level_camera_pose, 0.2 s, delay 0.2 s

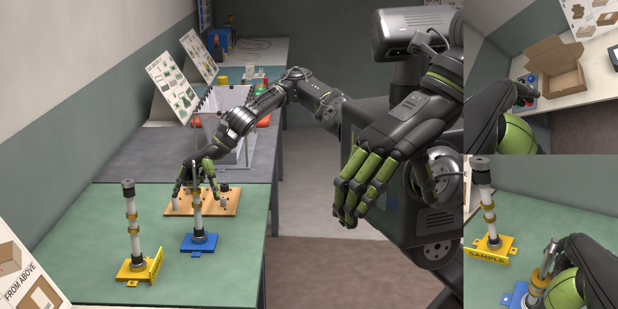R -122 610 1349, -10 90 -43, -97 1 24, 70, tips 15 -11 124, 15 104 124, 6 44 74, -10 40 65, -22 40 57. L 171 300 618, 0 100 0, 96 0 27, 96, tips 15 12 123, 21 -106 124, 4 -106 125, -13 -107 122, -28 -104 102. Base. Camera 757, -2 35 94, 100 5 0
R469652587490590457403501524070t500500500i500500500m500500500r500500500l500500500 L543575404500600500596500527096t500500500i500500500m500500500r500500500l500500500 B500500500

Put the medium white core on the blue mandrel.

R470651590490590457403501524055t500510501i500489501r500500501l501499503
